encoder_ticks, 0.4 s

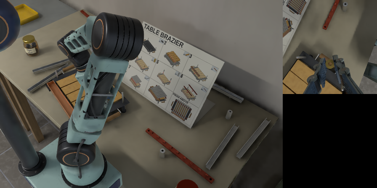R joints 41 24 103 137 -44 68 143, 268 150 183, 21 -27 -94, -79 -61 0, 19. Torso joints 416. Base. Camera -160 -428 963, 51 47 -72, 68 -73 1
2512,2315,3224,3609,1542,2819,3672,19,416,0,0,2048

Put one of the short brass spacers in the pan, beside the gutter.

2209,2211,3024,3567,1670,2772,3739,9,416,0,0,2048
